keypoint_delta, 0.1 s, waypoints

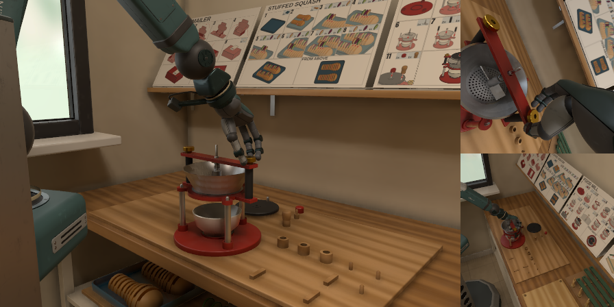R 38 159 821, 28 95 -16, 51 0 86, 34, tips 15 22 124, 24 71 126, 6 71 125. Base. Camera 382, 0 18 98, 100 0 0

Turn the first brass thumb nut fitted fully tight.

R500500500502500504498500496t500503500i500497500m500497500 B500500500
